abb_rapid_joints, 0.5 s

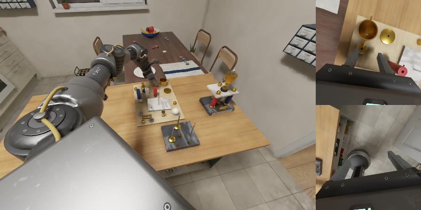R joints 127 39 -128 100 -73 25 145, 527 -352 265, 0 0 -100, 0 -100 0, 110. L joints 83 46 -106 36 -52 30 -124, 665 556 66, 36 -25 -90, -57 -82 0, 54. Torso joints 757. Base. Head 41 48. Camera 109 52 631, 51 44 -74, 65 -76 0
T_ROB_R: MoveAbsJ [127.3,39.4,-128.3,100.3,-72.5,25.3,145.2], vmax, fine, tool0;
T_ROB_R: g_MoveTo 110.0;
T_ROB_L: MoveAbsJ [83.2,46.3,-106.0,36.2,-51.7,30.2,-124.0], vmax, fine, tool0;
T_ROB_L: g_MoveTo 53.6;
Set_torso [756.6];
Set_base [0.0,0.0,0.0];
Set_head [40.7,47.8];

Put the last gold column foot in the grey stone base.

T_ROB_R: MoveAbsJ [127.3,39.4,-128.3,100.2,-72.5,25.3,145.1], vmax, fine, tool0;
T_ROB_L: MoveAbsJ [80.2,41.6,-104.2,27.8,-49.0,27.4,-114.9], vmax, fine, tool0;
